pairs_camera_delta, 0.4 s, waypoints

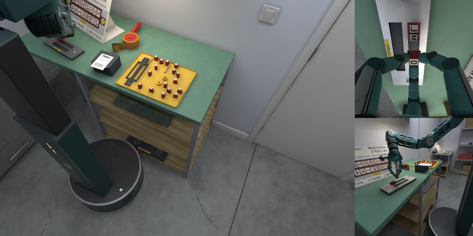R -698 -500 1336, -5 56 82, 90 -33 28, 14, tips 0 -17 153, 15 9 153, -10 6 150. Base. Camera 1836, 5 -56 -82

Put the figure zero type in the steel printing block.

position x=-9 y=+0 z=+9 rotation rx=+0.0 ry=+0.0 rz=+0.2 grip=-14 thumb thumb_x=+0 thumb_y=+5 thumb_z=-3 index index_x=-6 index_y=-4 index_z=-2 middle middle_x=+0 middle_y=+0 middle_z=+0 | base forward=+1 left=+0 turn_left=+0.0
